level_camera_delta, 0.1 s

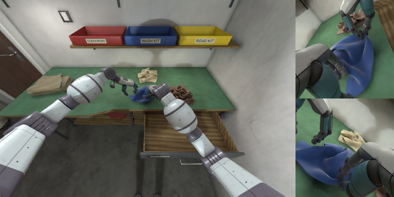R 35 601 539, -2 99 13, -14 -13 98, 0, tips 24 51 151, 37 67 155, 6 67 152. L -147 606 599, 4 100 2, -91 4 -40, 47, tips 21 -25 153, 30 -91 155, 6 -92 155. Base. Head 0 49. Camera 1464, 0 75 66, 100 0 0

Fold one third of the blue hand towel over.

R500500500500500500500t502527487i492480490m500495497 L506509500499505501499t500500500i500501500m500500500 B500500500
